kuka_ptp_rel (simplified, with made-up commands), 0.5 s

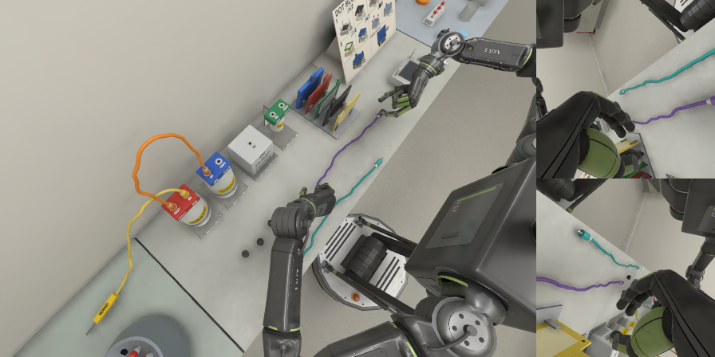R joints 63 86 -66 108 -40 67 29, 401 -278 988, 62 52 -58, -73 66 -18, 27, tips 15 25 124, 24 68 125, 6 68 125, -10 40 66, -22 39 59. L joints 81 63 -79 119 -60 60 63, 401 122 993, 54 -48 -69, 80 55 23, 27, tips 15 -26 124, 24 -68 126, 6 -68 126, -10 -40 66, -21 -39 59. Torso joints 400. Base. Camera 356 352 1670, 24 -25 -94, -76 -65 -2

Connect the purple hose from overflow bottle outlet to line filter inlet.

R: PTP_REL {A1 -16.79, A2 -3.09, A3 -5.58, A4 10.82, A5 27.98, A6 -41.56, A7 -23.09}
R: GRIP(27.2)
L: PTP_REL {A1 4.36, A2 -17.77, A3 -8.91, A4 -16.06, A5 -3.50, A6 25.59, A7 1.84}
